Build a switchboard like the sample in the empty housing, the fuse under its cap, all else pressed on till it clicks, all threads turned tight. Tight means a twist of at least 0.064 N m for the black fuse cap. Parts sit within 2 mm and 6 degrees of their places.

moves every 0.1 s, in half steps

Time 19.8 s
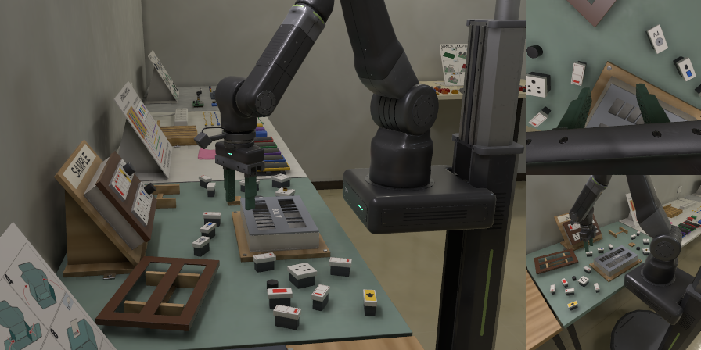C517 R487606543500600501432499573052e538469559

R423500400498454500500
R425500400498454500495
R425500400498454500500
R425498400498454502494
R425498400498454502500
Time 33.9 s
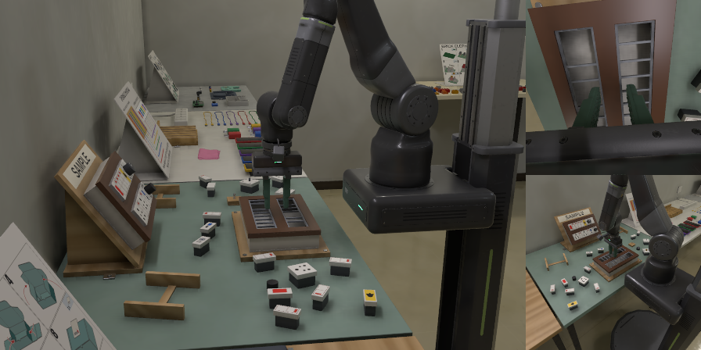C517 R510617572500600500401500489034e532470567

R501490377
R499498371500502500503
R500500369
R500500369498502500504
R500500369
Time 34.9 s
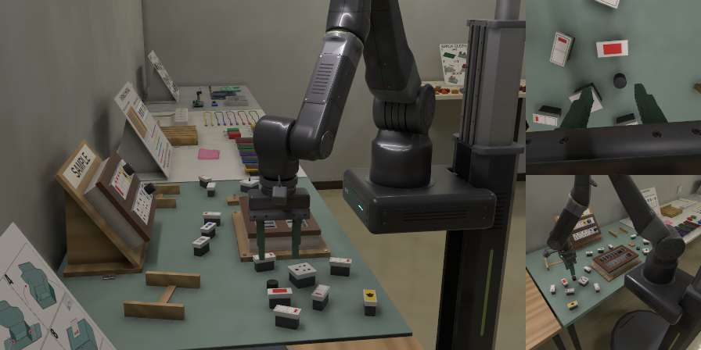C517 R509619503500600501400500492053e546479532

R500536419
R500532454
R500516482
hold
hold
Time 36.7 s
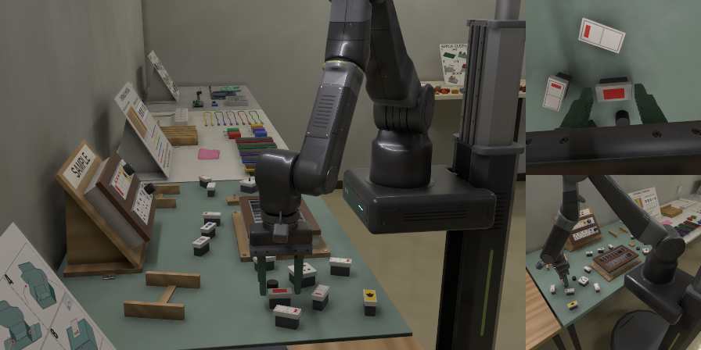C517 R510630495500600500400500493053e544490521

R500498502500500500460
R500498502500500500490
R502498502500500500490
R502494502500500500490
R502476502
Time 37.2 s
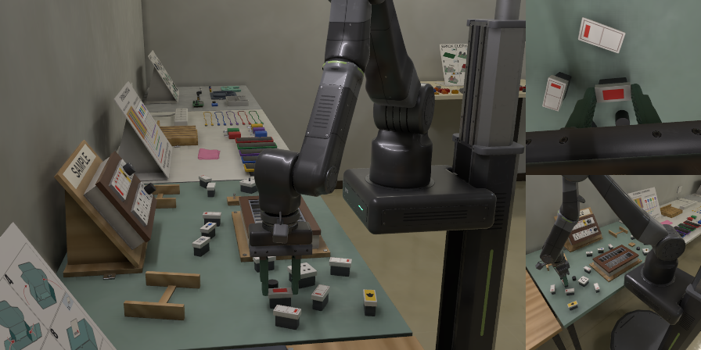C517 R509630495500600500400500493044e544490521

R500452504
R500424514
R498410530
R496432568500498500500
R491468606500496500500
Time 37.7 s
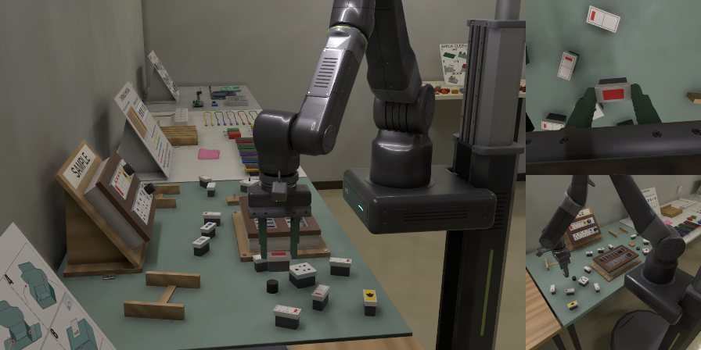C517 R509613502500600500400500493044e548477533

R489490624
R489496626500498500500
R489498626
R489500628502496500500
R489500628
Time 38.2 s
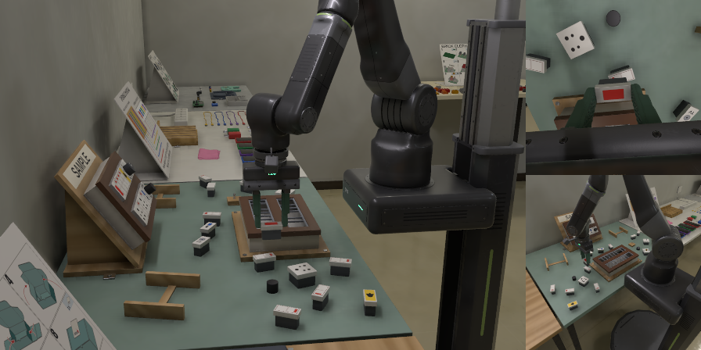C517 R506612535501600500400500490044e543470550

R489502622
R492506602500498502500
R495508574
R497506540502498500500
hold
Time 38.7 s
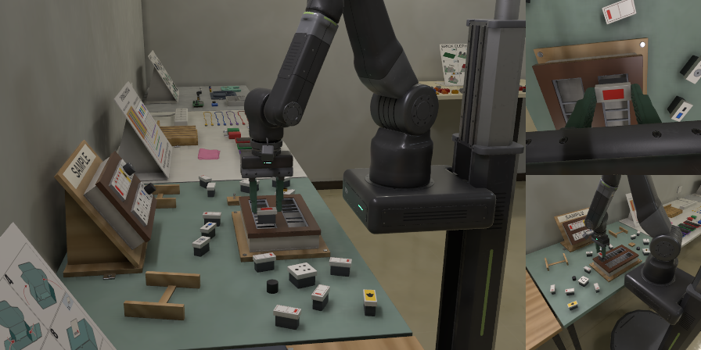C517 R504613558500600499401500488044e537469560

hold
hold
hold
hold
R502508500
R502518500
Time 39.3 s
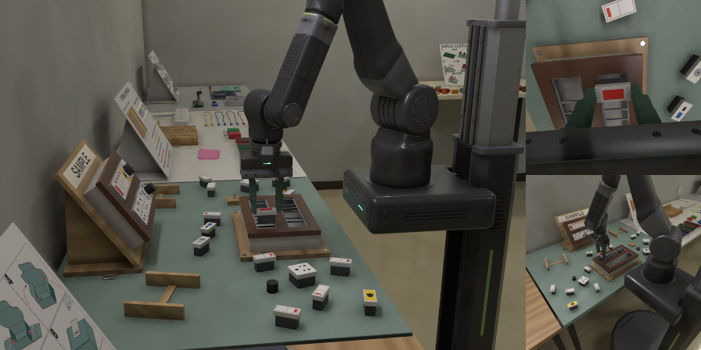C517 R503614558500600500401500488044e537469560

R502522500
R500520500
R502512502
R502504502
hold
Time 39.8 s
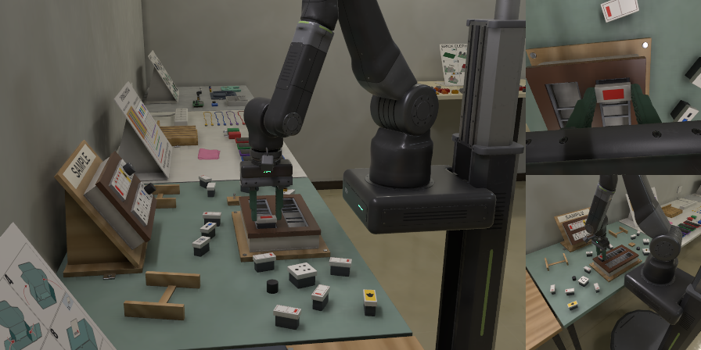C517 R503618558500600500401500488044e533472557

hold
R502512502
R502522502
R502526500
R500524500
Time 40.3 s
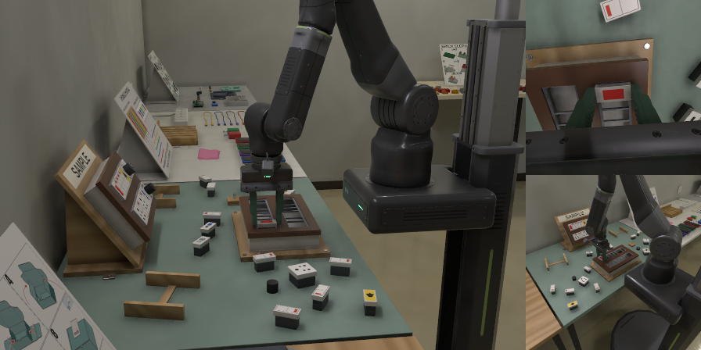C517 R504621558500600500401500488044e531474556

R500522500
hold
R500506502
R502498502
R502496502
hold
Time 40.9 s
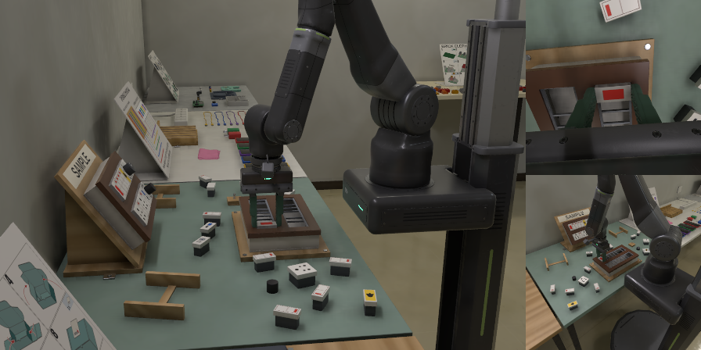C517 R504622558500600500401500488044e530475555

hold
R502496502500500500510
R502496502500500500509
hold
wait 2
R500500500
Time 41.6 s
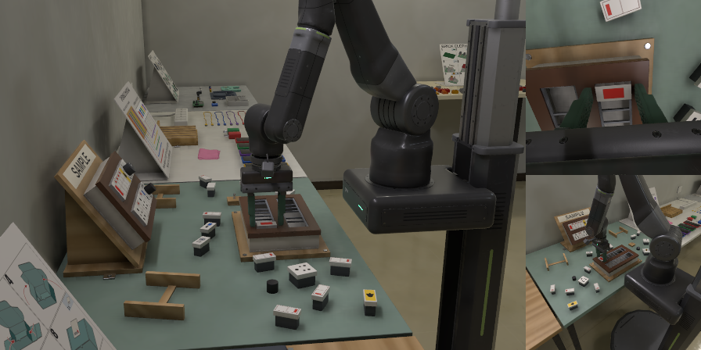C517 R504622558500600500401500488053e530475556

R500494500
R502480500
R488472517500504500500
R462474546500508500500
R439482573500512500500
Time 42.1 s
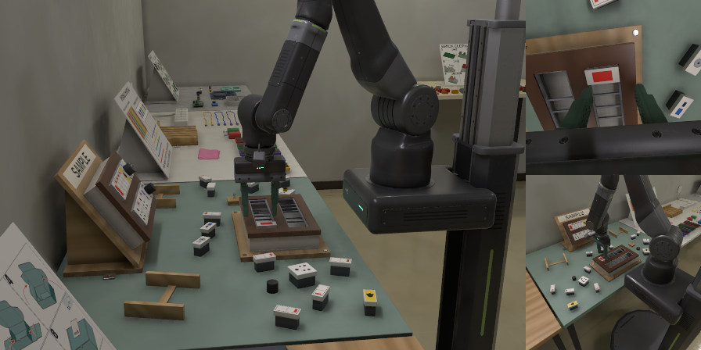C517 R498617564500600500400500492053e531472561

R429492586500514500500
R425498590500514500500
R423500589500514500500
R425508590502514502500
R427520588502512502500
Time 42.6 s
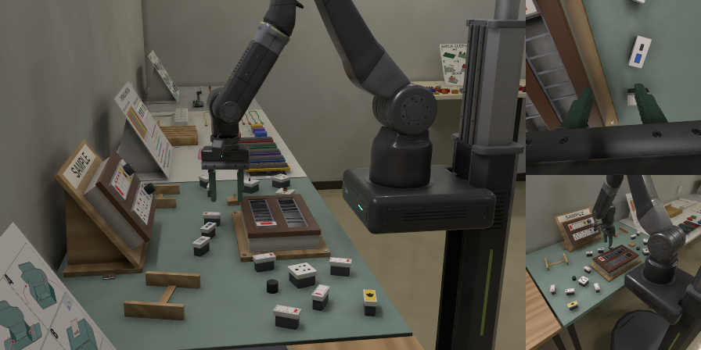C517 R480617585500600499400500504053e520475577

R439530575502508500500
R455534553
R476528529502502502500
R490514513
hold
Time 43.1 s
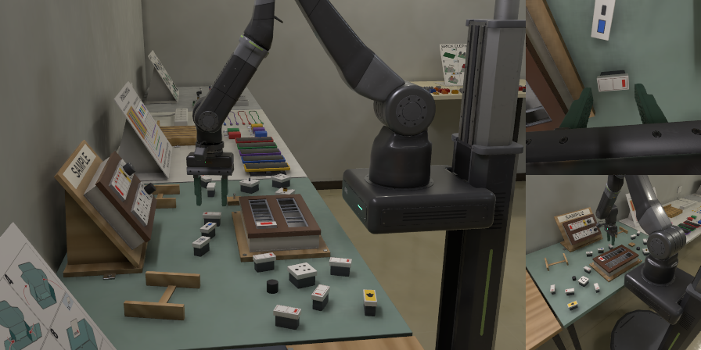C517 R469624597500600500400500508053e510483585

R502498498500500500500
R502498498
hold
R502506500
R502520498
R502530498
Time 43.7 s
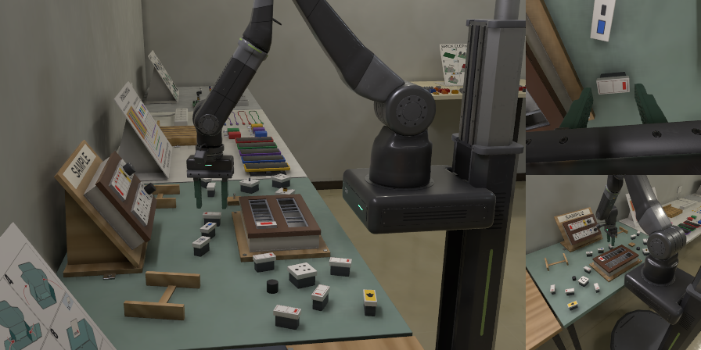C517 R469627597500600500400500508053e509484584

R502530498
R502520500500500500460
R502510500500500500460
R502502500500500500460
hold
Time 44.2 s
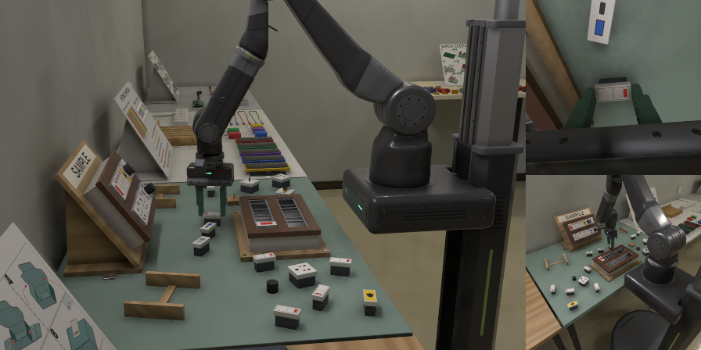C517 R469631597500600500400500508045e506488584

R502498500500500500490
R502498500500500500490
R502486500500500502490
R502464500
R504436497
R511414489500498500500
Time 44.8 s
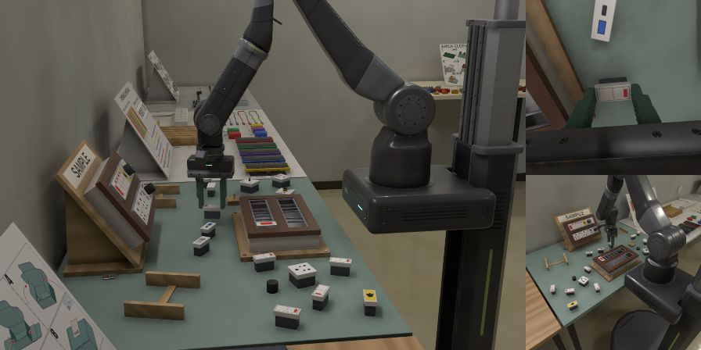C517 R469626597500600500400500508044e511483584

R532420468500494498500
R560450441500490498500
R580480421500486500500
R587494414500484500500
R587500414498484500500
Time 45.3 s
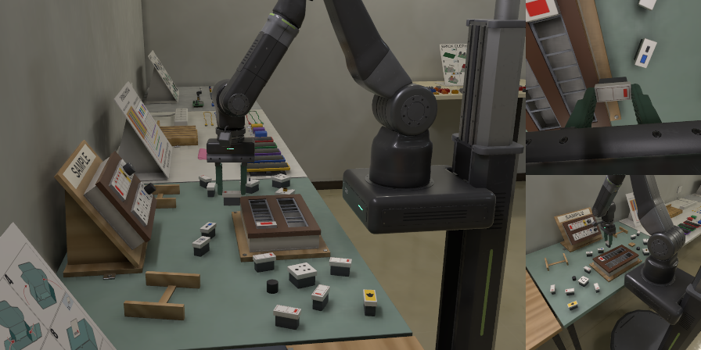C517 R485612581500600501400500498044e527471575

R585502414498486500500
R578504425498488500500
R561506443500490498500
R539506464
R516504484498498500500
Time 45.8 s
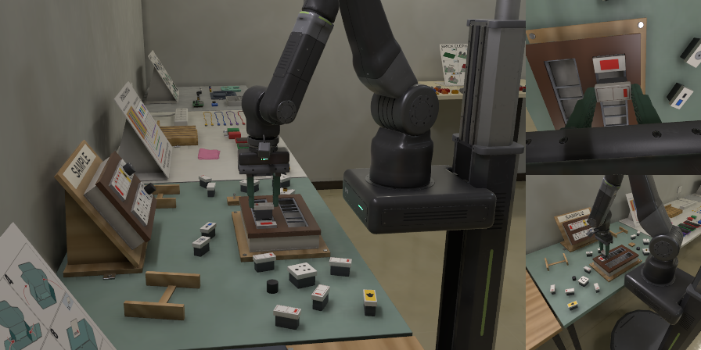C517 R503613564500600501401500488044e536468564

hold
hold
hold
R500508502
R500518502
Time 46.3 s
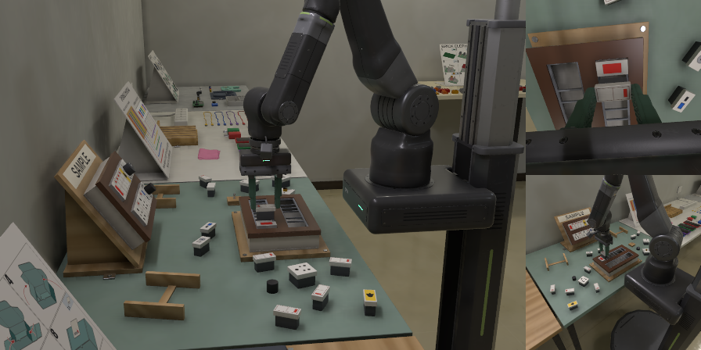C517 R503614563500600500401500488044e535469563

R500524502
R502522500
R502512500
hold
hold
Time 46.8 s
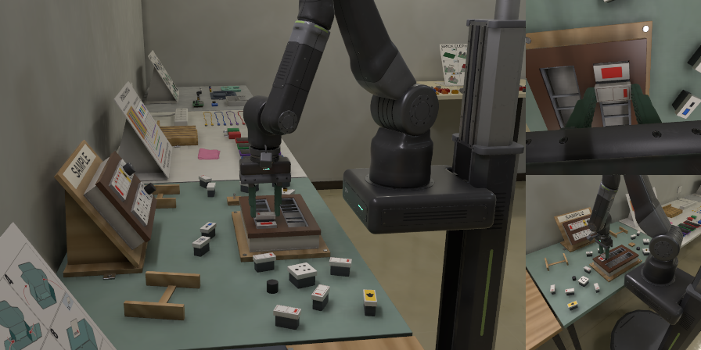C517 R503618563500600500401500488044e531472561

R502510502
R502522502
R500528500
R500524500
R502520500
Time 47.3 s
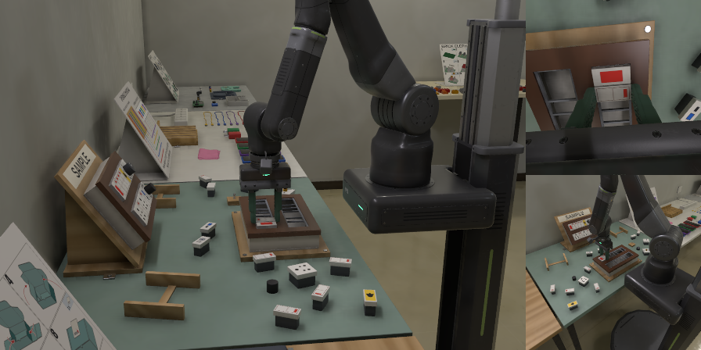C517 R503622563500600500401500488044e528475559

hold
R502504502
R502498502
R502496502
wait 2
R502496500500500500510
R502496500500500500509
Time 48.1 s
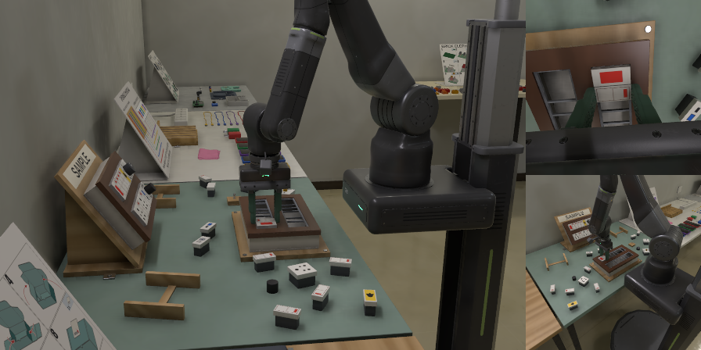C517 R503622563501600500401501488044e528475559

hold
hold
hold
R502498502
R502492502
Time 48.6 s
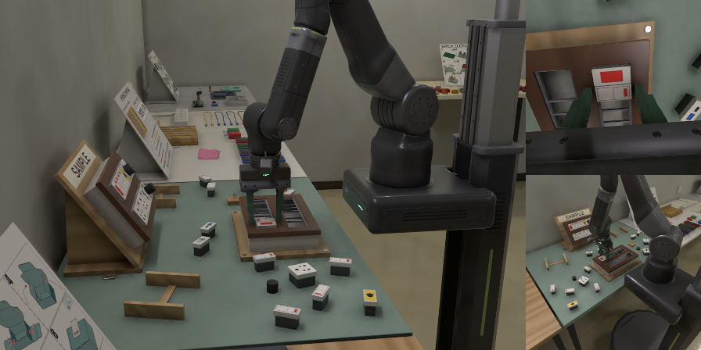C517 R503622563500600500401500488053e528474559

R500480502
R518474486500504502500
R545474459500514502500
R570482436500520500500
R584492423500524500500
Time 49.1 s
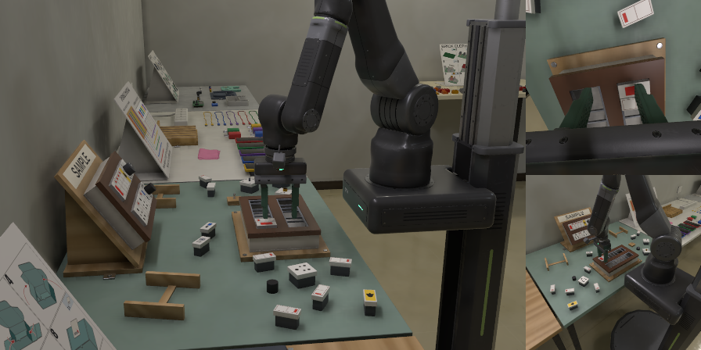C517 R513616554500600500400500499053e539470556

R588498420500526500500
R588500420500526498500
R588508422498526498500
R586520424498522500500
R574530434498516500500
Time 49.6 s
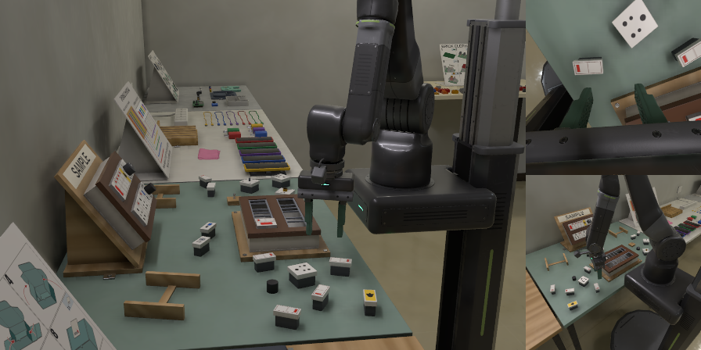C517 R536619533499600501402499521053e556470540

R554534452498510498500
R532528472
R513514490
hold
R500500502500500500500
